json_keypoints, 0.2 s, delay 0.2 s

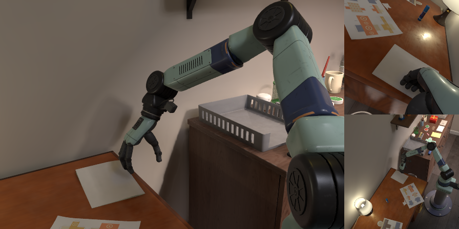R 575 58 796, -12 -14 -98, 9 98 -16, 76, tips 15 2 125, 21 92 125, 4 92 126, -13 93 121, -28 94 107. Camera -248 457 1278, 81 -49 -34, -52 -85 -1
{"arm": {"points": [589.4, 75.3, 914.0, 570.7, 11.0, 803.5, 579.6, 105.1, 788.7], "thumb": [15.0, 1.6, 124.7], "index": [20.8, 92.2, 125.4], "middle": [3.6, 92.3, 125.5], "ring": [-13.0, 93.2, 121.4], "little": [-27.6, 94.5, 107.3]}}

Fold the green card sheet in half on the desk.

{"arm": {"points": [662.1, 70.7, 904.1, 644.0, 6.2, 793.6, 652.0, 100.6, 778.8], "thumb": [14.9, 2.2, 124.6], "index": [20.8, 92.1, 125.5], "middle": [3.6, 93.0, 126.4], "ring": [-13.1, 93.4, 121.4], "little": [-28.1, 95.1, 107.0]}}
